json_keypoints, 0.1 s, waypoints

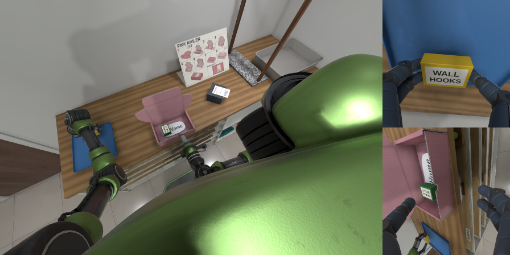R 300 -101 921, 64 0 -77, -76 8 -64, 97, tips 0 -58 145, 12 56 147, -12 56 147. L 671 364 850, 26 1 -97, -4 100 1, 64, tips 0 41 145, 12 -41 147, -12 -41 147. Base. Camera 87 -30 1593, 38 -21 -90, -48 -87 0
{"right": {"points": [223.0, -100.4, 1013.0, 344.8, -105.3, 958.6, 255.5, -96.3, 883.5], "thumb": [0.0, -57.8, 145.4], "index": [11.5, 56.5, 146.8], "middle": [-11.5, 56.3, 146.5]}, "left": {"points": [640.2, 362.4, 966.0, 669.9, 406.2, 850.4, 672.9, 322.1, 849.9], "thumb": [0.0, 40.5, 145.1], "index": [11.5, -40.8, 146.6], "middle": [-11.5, -40.6, 146.6]}, "base": [0.0, 0.0, 0.000]}

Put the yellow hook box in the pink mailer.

{"right": {"points": [223.1, -100.4, 1013.0, 345.1, -105.5, 958.7, 255.2, -95.9, 883.4], "thumb": [0.0, -58.2, 145.4], "index": [11.5, 56.8, 146.8], "middle": [-11.5, 56.6, 146.5]}, "left": {"points": [639.9, 362.0, 1016.4, 669.8, 398.5, 900.7, 672.3, 328.9, 900.4], "thumb": [0.0, 27.9, 143.5], "index": [11.5, -29.1, 145.6], "middle": [-11.5, -28.9, 145.5]}}
